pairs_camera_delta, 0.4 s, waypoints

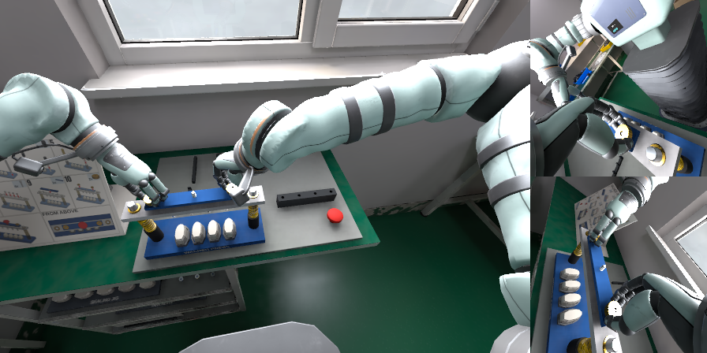R -69 24 436, -1 66 75, -77 -49 42, 19, tips 11 24 104, 20 55 104, 6 56 105. L -232 43 415, -2 66 76, -96 -22 16, 19, tips 13 -24 104, 20 -55 105, 5 -56 105. Base. Head -9 41. Camera 549, 2 -65 -76

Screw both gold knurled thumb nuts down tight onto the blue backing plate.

R: position x=-1 y=-1 z=+0 rotation rx=+0.2 ry=+7.5 rz=+9.8 grip=-15 thumb thumb_x=+3 thumb_y=+11 thumb_z=-3 index index_x=+0 index_y=-3 index_z=-1 middle middle_x=+0 middle_y=-8 middle_z=-2 | L: position x=-1 y=-1 z=+0 rotation rx=-0.3 ry=+7.3 rz=+8.9 grip=-15 thumb thumb_x=+1 thumb_y=-11 thumb_z=-3 index index_x=-1 index_y=+5 index_z=-2 middle middle_x=+0 middle_y=+6 middle_z=-2 | base forward=+0 left=+0 turn_left=+0.0
